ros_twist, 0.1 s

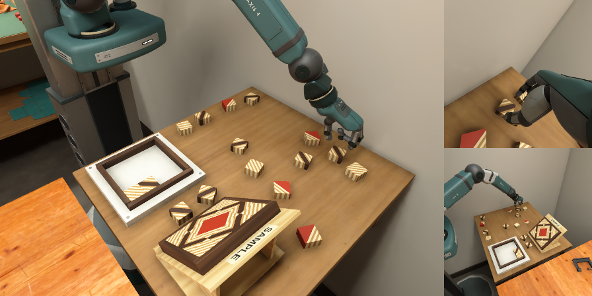R 730 270 64, -2 20 -98, 100 9 0, 27, tips 15 17 124, 15 76 125, 7 43 74. Base. Camera 913 -381 575, -51 54 -67, 73 68 0

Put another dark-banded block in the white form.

twist: {linear: {x: 0.000, y: 0.000, z: 0.000}, angular: {x: 0.00, y: 0.00, z: 0.00}}
gripper: {position: 0.027}
thumb: {thumb_x: 0.000, thumb_y: 0.000, thumb_z: 0.000}
index: {index_x: 0.000, index_y: 0.000, index_z: 0.000}
middle: {middle_x: 0.000, middle_y: 0.000, middle_z: 0.000}
cmd_vel: {linear: {x: 0.000, y: 0.000}, angular: {z: 0.00}}
